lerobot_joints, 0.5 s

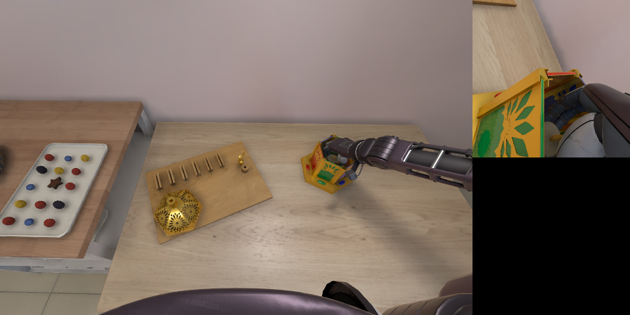R joints 82 69 -119 98 48 -20 28, 492 -321 69, 10 -15 -98, 87 49 2, 37, tips 13 13 105, 21 63 105, 5 63 105, -9 36 47, -18 35 42. Torso joints 672. Base. Head 0 56. Camera 122 -3 631, 56 0 -83, 0 -100 0
{"j1.pos": 82.5, "j2.pos": 68.5, "j3.pos": -119.4, "j4.pos": 97.7, "j5.pos": 47.6, "j6.pos": -19.6, "j7.pos": 28.2, "grip.pos": 46, "thumb_x.pos": 12.7, "thumb_y.pos": 13.4, "thumb_z.pos": 104.5, "index_x.pos": 20.5, "index_y.pos": 62.8, "index_z.pos": 105.4, "middle_x.pos": 5.0, "middle_y.pos": 62.8, "middle_z.pos": 105.5, "ring_x.pos": -8.7, "ring_y.pos": 35.7, "ring_z.pos": 46.6, "little_x.pos": -18.4, "little_y.pos": 35.2, "little_z.pos": 42.3, "t1.pos": 671.7, "forward.pos": 0.0, "left.pos": 0.0, "turn_left.pos": 0.0, "pan.pos": 0.0, "tilt.pos": 55.9}

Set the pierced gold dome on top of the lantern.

{"j1.pos": 85.9, "j2.pos": 69.7, "j3.pos": -120.6, "j4.pos": 99.6, "j5.pos": 51.0, "j6.pos": -21.2, "j7.pos": 25.3, "grip.pos": 53, "thumb_x.pos": 12.7, "thumb_y.pos": 11.4, "thumb_z.pos": 104.5, "index_x.pos": 20.5, "index_y.pos": 66.8, "index_z.pos": 105.4, "middle_x.pos": 5.0, "middle_y.pos": 66.8, "middle_z.pos": 105.5, "ring_x.pos": -8.6, "ring_y.pos": 34.3, "ring_z.pos": 51.9, "little_x.pos": -17.4, "little_y.pos": 31.8, "little_z.pos": 48.5, "t1.pos": 671.8, "forward.pos": 0.1, "left.pos": -0.1, "turn_left.pos": 0.0, "pan.pos": -0.1, "tilt.pos": 55.9}
